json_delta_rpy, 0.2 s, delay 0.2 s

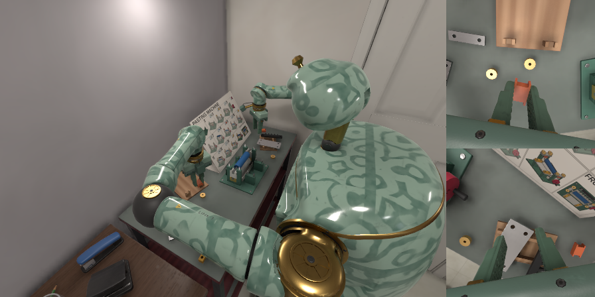R 434 -495 909, -1 1 -100, 75 -66 -1, 41. L 499 -19 919, 0 1 -100, -44 -90 0, 19. Base. Camera 125 425 1514, 40 -69 -61, -88 -48 -3

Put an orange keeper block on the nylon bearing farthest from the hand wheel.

{"right": {"position": {"x": 3.2, "y": -44.5, "z": -11.1}, "rotation": {"roll": -0.1, "pitch": -0.1, "yaw": -6.4}}, "left": {"position": {"x": -20.7, "y": -37.7, "z": 12.3}, "rotation": {"roll": 0.1, "pitch": 0.1, "yaw": 6.7}, "grip": 0.11}}
